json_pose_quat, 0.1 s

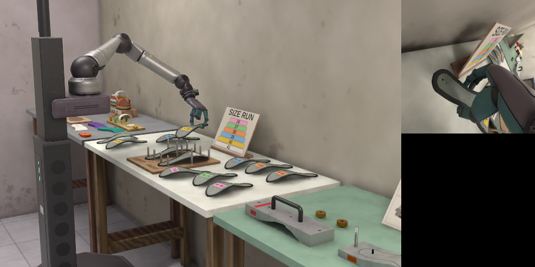R 607 -34 100, -21 -12 -97, 45 -90 1, 42, tips 15 16 124, 23 71 125, 6 74 125, -10 41 57, -22 41 52. Base. Camera -700 -2239 601, 50 84 -21, 86 -51 0
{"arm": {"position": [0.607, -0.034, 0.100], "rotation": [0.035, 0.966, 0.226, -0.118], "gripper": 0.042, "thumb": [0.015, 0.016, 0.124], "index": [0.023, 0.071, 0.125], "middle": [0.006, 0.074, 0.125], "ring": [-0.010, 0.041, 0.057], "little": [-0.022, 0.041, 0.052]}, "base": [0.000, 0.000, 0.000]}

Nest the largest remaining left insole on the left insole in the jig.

{"arm": {"position": [0.584, -0.046, 0.123], "rotation": [0.050, 0.934, 0.334, -0.118], "gripper": 0.027, "thumb": [0.017, 0.042, 0.118], "index": [0.022, 0.058, 0.122], "middle": [0.006, 0.062, 0.122], "little": [-0.021, 0.041, 0.052]}}
